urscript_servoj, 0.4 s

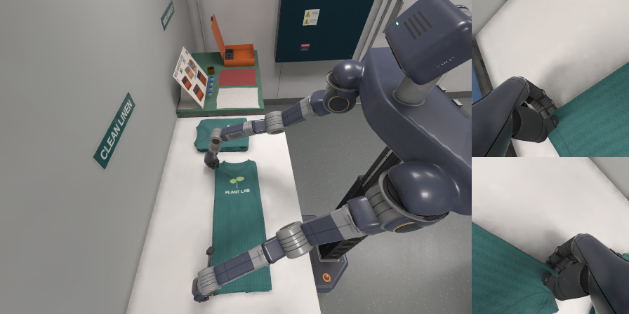R joints 22 49 -40 22 34 -52 -8, 590 -315 21, -37 0 -93, 93 0 -37, 0, tips 17 44 122, 21 60 125, 4 58 125, -12 54 122, -28 54 110. L joints 3 44 29 29 -16 -57 -21, 581 295 21, -38 1 -93, -93 0 38, 0, tips 16 -45 122, 20 -60 125, 4 -58 125, -13 -53 122, -28 -55 109. Torso joints 743. Base. Camera 432 427 1030, 4 -62 -78, -100 1 -5
servoj([0.3926, 0.8615, -0.6986, 0.3866, 0.6014, -0.9138, -0.1467]) # right
rq_move(255) # right
set_thumb([0.017, 0.044, 0.122]) # right
set_index([0.021, 0.060, 0.125]) # right
set_middle([0.004, 0.058, 0.125]) # right
set_ring([-0.012, 0.054, 0.122]) # right
set_little([-0.028, 0.054, 0.110]) # right
servoj([0.0600, 0.7744, 0.5121, 0.5119, -0.2770, -0.9913, -0.3646]) # left
rq_move(255) # left
set_thumb([0.016, -0.045, 0.122]) # left
set_index([0.020, -0.060, 0.125]) # left
set_middle([0.004, -0.058, 0.125]) # left
set_ring([-0.013, -0.053, 0.122]) # left
set_little([-0.028, -0.055, 0.109]) # left
set_torso([0.743])
set_base([0.000, 0.000, 0.0000])

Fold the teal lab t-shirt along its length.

servoj([0.4847, 0.7756, -0.7304, 0.5828, 0.5406, -0.9540, -0.0990]) # right
set_thumb([0.019, 0.066, 0.111]) # right
set_index([0.020, 0.043, 0.118]) # right
set_middle([0.005, 0.050, 0.121]) # right
set_ring([-0.012, 0.053, 0.122]) # right
set_little([-0.027, 0.054, 0.110]) # right
servoj([0.0255, 0.7122, 0.5325, 0.6439, -0.2287, -1.0211, -0.4024]) # left
set_thumb([0.019, -0.067, 0.111]) # left
set_index([0.020, -0.042, 0.118]) # left
set_middle([0.005, -0.050, 0.122]) # left
set_ring([-0.013, -0.052, 0.122]) # left
